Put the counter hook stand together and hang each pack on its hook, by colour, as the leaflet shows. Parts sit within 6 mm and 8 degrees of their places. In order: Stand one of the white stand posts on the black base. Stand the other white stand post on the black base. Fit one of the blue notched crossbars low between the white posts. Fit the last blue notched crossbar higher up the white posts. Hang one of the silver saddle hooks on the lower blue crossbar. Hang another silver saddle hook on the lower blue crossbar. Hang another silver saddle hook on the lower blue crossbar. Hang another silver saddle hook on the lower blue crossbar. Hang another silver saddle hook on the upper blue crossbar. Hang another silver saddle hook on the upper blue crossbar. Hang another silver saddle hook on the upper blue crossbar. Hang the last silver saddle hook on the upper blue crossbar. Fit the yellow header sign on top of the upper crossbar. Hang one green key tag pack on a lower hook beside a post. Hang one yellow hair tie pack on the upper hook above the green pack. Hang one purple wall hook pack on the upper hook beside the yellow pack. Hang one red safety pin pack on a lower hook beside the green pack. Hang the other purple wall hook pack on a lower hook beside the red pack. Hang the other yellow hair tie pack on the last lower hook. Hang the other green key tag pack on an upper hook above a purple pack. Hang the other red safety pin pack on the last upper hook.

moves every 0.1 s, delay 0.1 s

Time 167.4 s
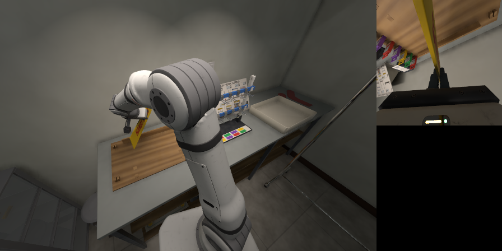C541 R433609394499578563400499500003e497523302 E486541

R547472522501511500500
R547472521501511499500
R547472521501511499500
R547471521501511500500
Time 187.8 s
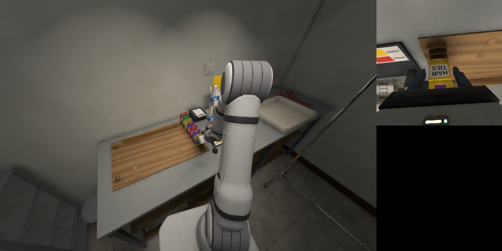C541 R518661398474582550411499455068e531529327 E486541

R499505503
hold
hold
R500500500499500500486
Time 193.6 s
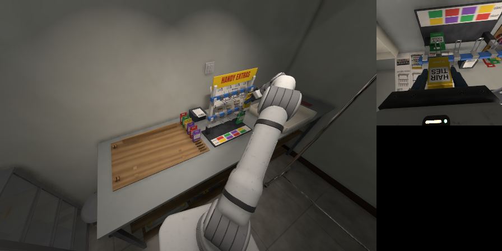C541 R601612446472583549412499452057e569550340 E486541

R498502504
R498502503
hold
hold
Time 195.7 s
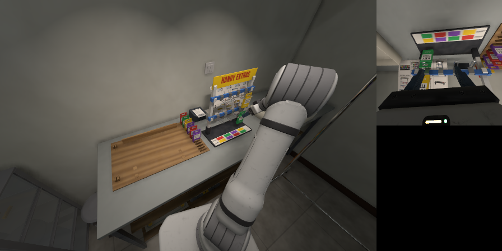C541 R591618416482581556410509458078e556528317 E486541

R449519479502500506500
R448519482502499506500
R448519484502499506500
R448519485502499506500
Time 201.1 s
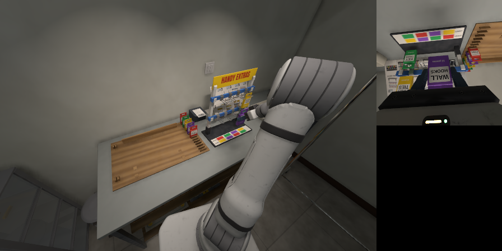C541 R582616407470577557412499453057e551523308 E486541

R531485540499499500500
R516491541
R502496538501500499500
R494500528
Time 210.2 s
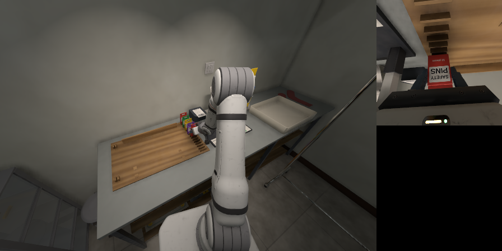C541 R510655419468571562411499455057e528533334 E486541

R545481473
R549486474500500499500
R551490477
R553491480
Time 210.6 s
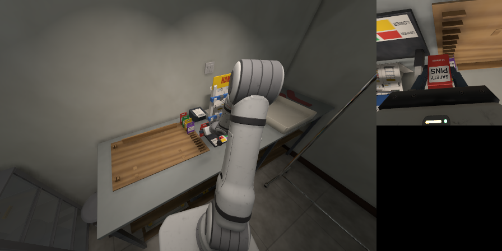C541 R527647408468571562411500455057e536527322 E486541

R554494484
R555496488
R556498494500499500500
R557499500
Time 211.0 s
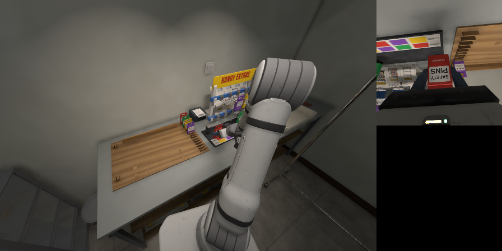C541 R549644402468571563411500455057e546525317 E486541

R557502507
R555503513500500500500
R552504521
R548505527500499500500
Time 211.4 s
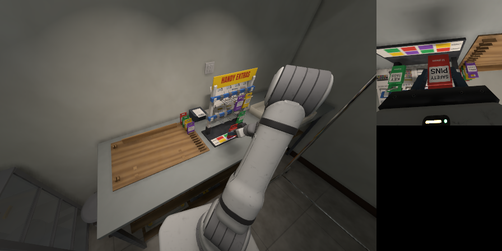C541 R573644404467571562411499454057e558530319 E486541

R541506534
R534507538500499500500
R518506538
R503505535
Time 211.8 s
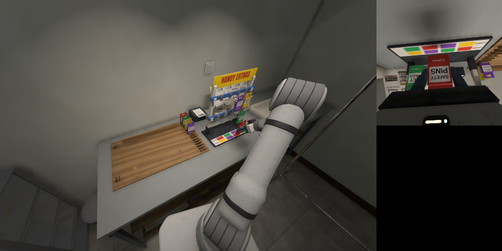C541 R590647417466571561412499452057e569541328 E486541

R493503527
R492502518
R495500509
hold
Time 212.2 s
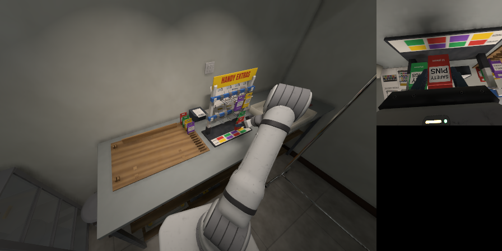C541 R590649429466571561412499452057e570547335 E486541

hold
hold
R499500501
R498500503
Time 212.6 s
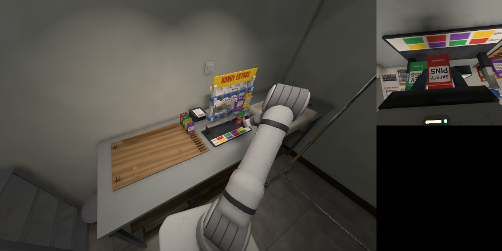C541 R589649430466571562412499452057e569547335 E486541

R498500505
R498500505
R498500505
R497500505
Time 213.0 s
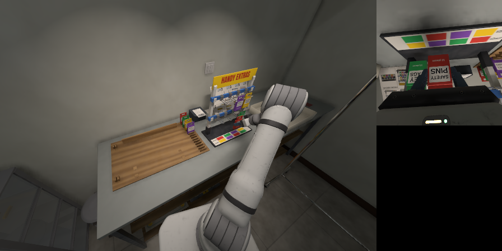C541 R589649432466571561412499452057e569547336 E486541

R497500506
R497500505
R497501505
R497501505
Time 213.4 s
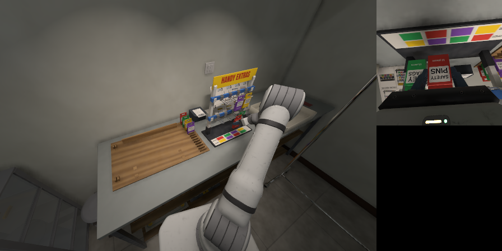C541 R587649434466571561412499452057e568548337 E486541

R497501505
R497500505
R497500505
R497500505
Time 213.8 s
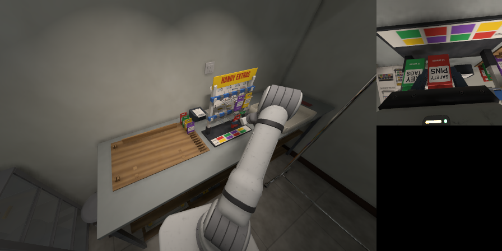C541 R586650436466571562412499452057e568549339 E486541

R497500505
R497500505
R497500505
R497501505
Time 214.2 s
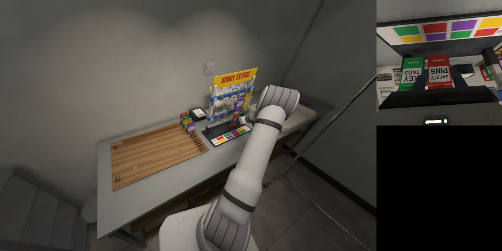C541 R585650438466571561412499452057e567550340 E486541

R498502504
R499503503
hold
hold
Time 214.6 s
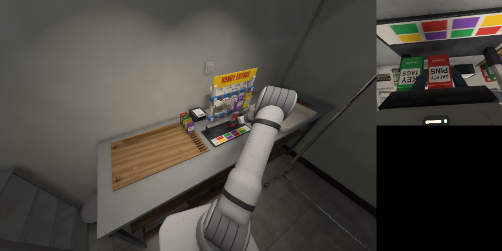C541 R584651440466571561412499452057e567551341 E486541

hold
R500500500500500500504
hold
R501497497
R504491492
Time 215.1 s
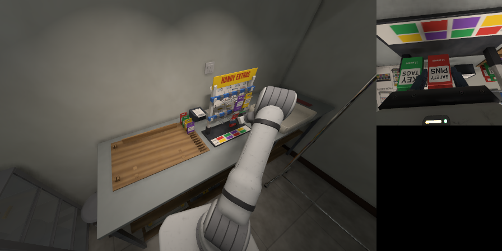C541 R584651440466571561412499452061e567551341 E486541

R507485487
R508483484
R506488479499500500500
R501498471498501500500
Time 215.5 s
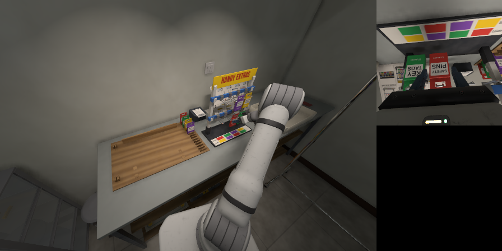C541 R587645434466571562412499452061e567547337 E486541

R494507462497502500517
R482513456497502500500
R471513457497501500500
R461511462498501500500
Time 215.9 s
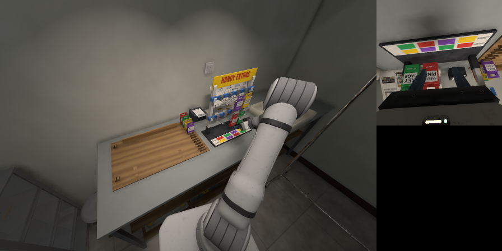C541 R582648418468573560411498455068e565540330 E486541

R453507469498501500500
R447503477
R444499485500500500500
R442497492
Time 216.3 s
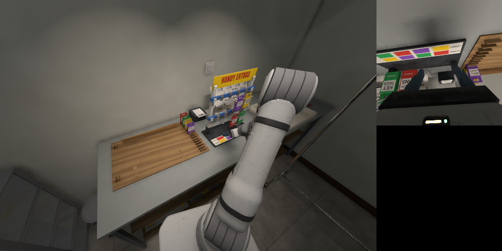C541 R562650406469574559410497456078e556532324 E486541

R442496498501500501500
R442495504501499501500
R443496509502499501500
R443496513
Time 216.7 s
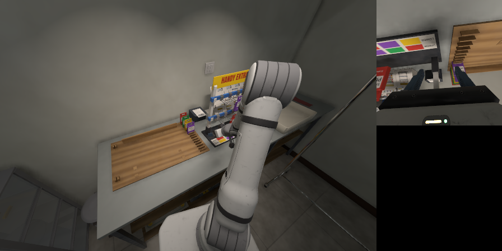C541 R538649406468573560410497456078e544528323 E486541

R444498517502499500500
R446501523502499500500
R453507527502500500500
R463514529
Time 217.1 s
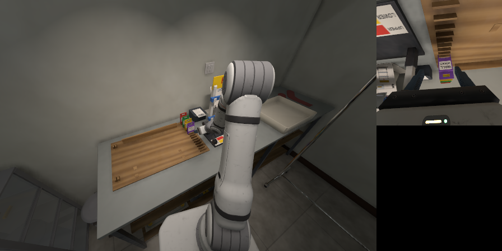C541 R518649412468572561411499455078e532528326 E486541

R474518526
R486516519
R494510511
R499504504
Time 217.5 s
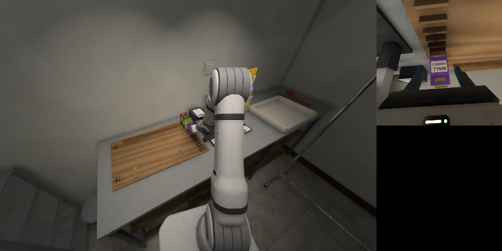C541 R506656423468572562411499455078e526535336 E486541

hold
hold
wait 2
R498504504
R496508508500500500490
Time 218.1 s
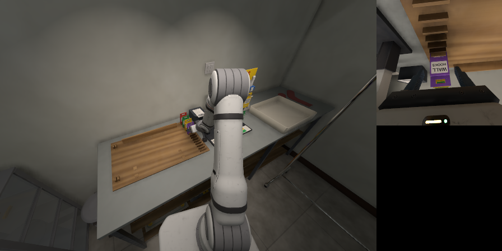C541 R506656424468571562411499455078e526536337 E486541

R494513513
R493515514
R494513512
R495509508
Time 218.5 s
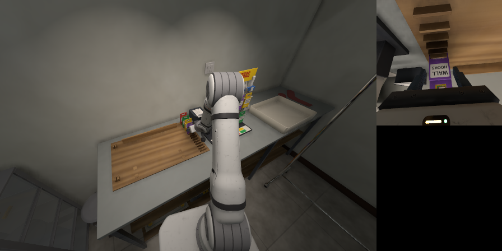C541 R503661428468572562411499455068e525540342 E486541

R498504504
hold
hold
R500500500500500500486
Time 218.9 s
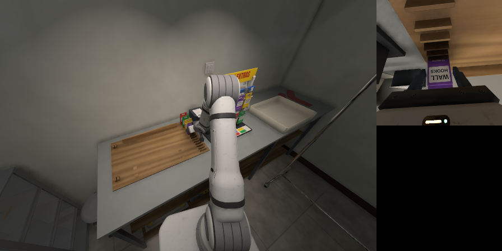C541 R502664431468572562411499455068e524542345 E486541

hold
hold
hold
R500498499
R500491499500500500496
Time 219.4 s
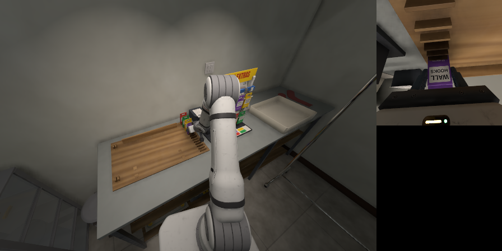C541 R502664431468572562411499455057e524543345 E486541

R501482499
R505475494
R511473486
R521474475
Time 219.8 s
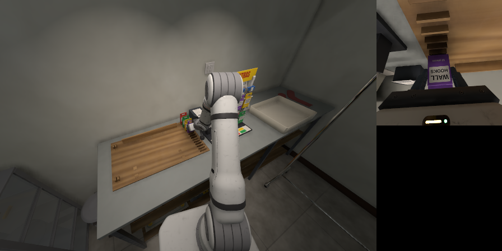C541 R503657430468572562411499455057e524538340 E486541

R531477466
R539481462
R544485463500499500500
R547490467
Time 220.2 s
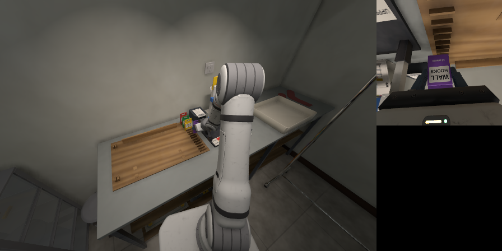C541 R515648417468571563411499455057e530529328 E486541

R550493470
R552495475
R555497480500499500500
R557500487
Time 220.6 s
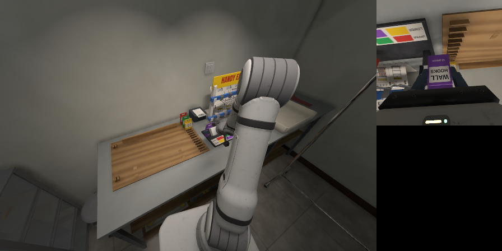C541 R535644405467571562411499454057e540525318 E486541

R558502493500499500500
R557504502
R556505510500499500500
R551507522
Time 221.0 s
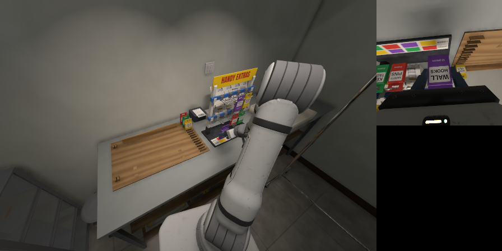C541 R559644402466571562412499453057e552527318 E486541

R542508530
R524507534500500499500
R507505534
R496503527
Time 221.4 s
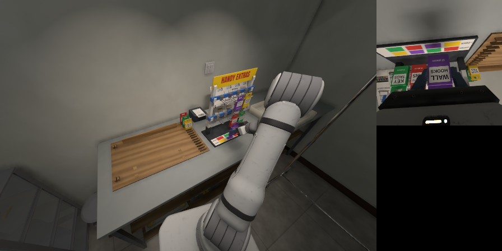C541 R576648413465571561412498452057e562536326 E486541

R493503519
R495501509
hold
hold
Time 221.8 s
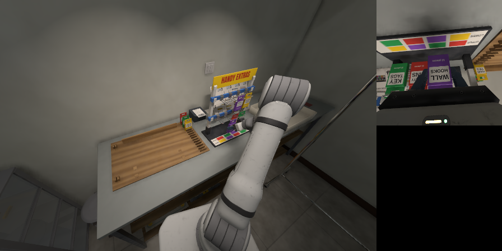C541 R574649421466571561412499452057e562539331 E486541

hold
R500500500
R499500502
R498501504
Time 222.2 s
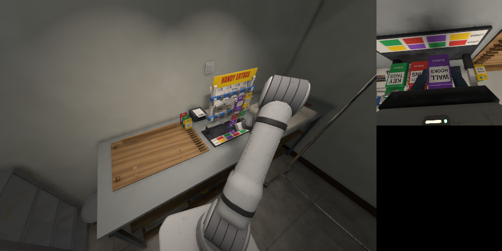C541 R574649421466571562412499452057e561539331 E486541

R498501505
R498501505
R497500505
R497500505
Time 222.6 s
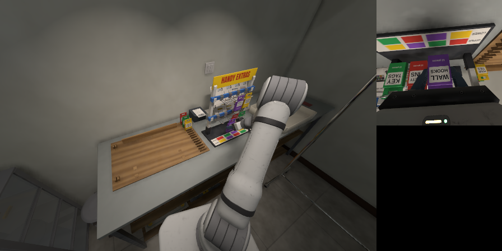C541 R573649423466571562412499452057e561540332 E486541

R497500506
R497501505
R497501505
R497501504
